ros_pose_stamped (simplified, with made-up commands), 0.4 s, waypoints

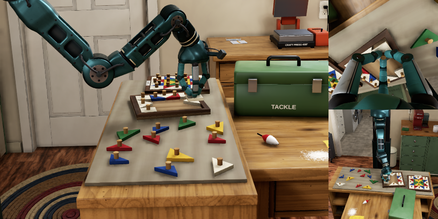R 573 117 975, 0 0 -100, -82 -57 0, 8, tips 0 -12 152, 11 6 152, -11 6 152. Base. Camera 524 -1511 1407, -3 96 -29, 100 2 -3
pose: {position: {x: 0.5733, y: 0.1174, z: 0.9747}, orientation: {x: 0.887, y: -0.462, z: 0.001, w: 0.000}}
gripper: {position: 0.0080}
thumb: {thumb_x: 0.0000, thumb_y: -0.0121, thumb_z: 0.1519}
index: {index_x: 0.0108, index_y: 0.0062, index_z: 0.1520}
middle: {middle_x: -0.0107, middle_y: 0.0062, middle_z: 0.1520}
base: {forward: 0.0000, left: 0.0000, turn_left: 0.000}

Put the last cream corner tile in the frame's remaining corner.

pose: {position: {x: 0.5732, y: 0.1194, z: 0.9747}, orientation: {x: 0.889, y: -0.458, z: 0.001, w: -0.001}}
gripper: {position: 0.0000}
thumb: {thumb_x: 0.0000, thumb_y: -0.0081, thumb_z: 0.1502}
index: {index_x: 0.0041, index_y: 0.0027, index_z: 0.1486}
middle: {middle_x: -0.0040, middle_y: 0.0026, middle_z: 0.1486}
base: {forward: 0.0000, left: 0.0000, turn_left: -0.001}
